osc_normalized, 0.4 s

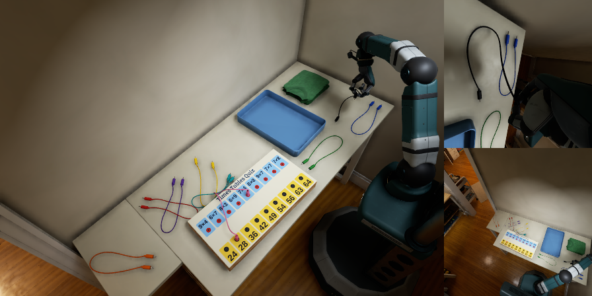R 408 -274 153, 10 73 -68, -80 -35 -49, 2, tips 18 35 107, 18 58 108, 6 45 63. Base. Camera 155 825 1098, 45 -41 -79, -75 -66 -8

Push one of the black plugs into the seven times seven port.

[0.016, -0.052, 0.277, -0.085, -0.484, 0.538, 1.00, -0.008, -0.002, -0.003, 0.000, 0.000, 0.000, 0.000, 0.000, 0.000, 0.000, 0.000, 0.000]
